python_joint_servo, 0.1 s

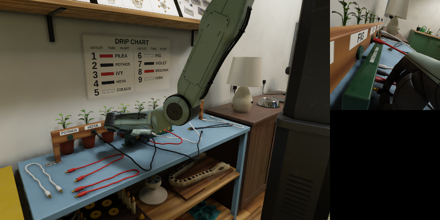R joints -4 16 61 -55 -88 131, 577 -168 798, 25 -36 -90, -41 -88 24, 0, tips 22 41 129, 24 67 132, 8 54 76, -14 52 67. Torso joints 744. Base. Camera -109 573 1263, 56 -78 -28, -81 -59 1
arm.servo_j([-0.062, 0.283, 1.066, -0.953, -1.538, 2.289])
arm.gripper.move(0.000)
arm.move_thumb(0.022, 0.041, 0.129)
arm.move_index(0.024, 0.067, 0.132)
arm.move_middle(0.008, 0.054, 0.076)
arm.move_ring(-0.014, 0.052, 0.067)
torso.move(0.744)
base.move(0.000, 0.000, 0.000)

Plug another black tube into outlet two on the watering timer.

arm.servo_j([-0.062, 0.283, 1.049, -0.968, -1.509, 2.334])
arm.move_thumb(0.024, 0.055, 0.122)
arm.move_index(0.027, 0.053, 0.123)
arm.move_middle(0.008, 0.054, 0.075)
arm.move_ring(-0.014, 0.052, 0.068)
